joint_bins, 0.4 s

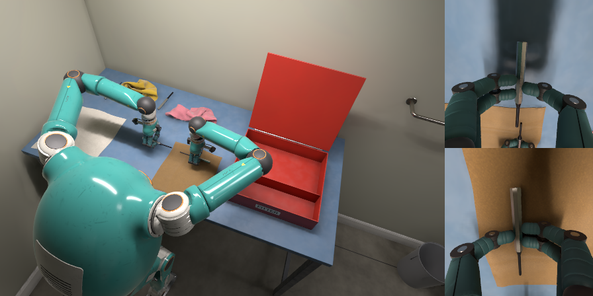R joints 104 55 -81 113 -91 81 73, 440 -96 2, 1 1 -100, -99 -13 -1, 8, tips 0 -14 129, 12 11 130, -12 11 131. L joints 104 61 -76 123 -88 84 92, 404 113 33, 0 -1 -100, 99 12 0, 6, tips 0 13 130, 12 -10 131, -12 -11 130. Torso joints 417. Base. Camera -192 -463 1053, 57 22 -79, 45 -89 7

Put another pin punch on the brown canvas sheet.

128 128 128 128 128 128 128 27 128 123 130 128 133 129 128 133 129 128 128 128 128 128 128 128 0 128 128 128 128 128 128 128 128 128 128 128 128 128
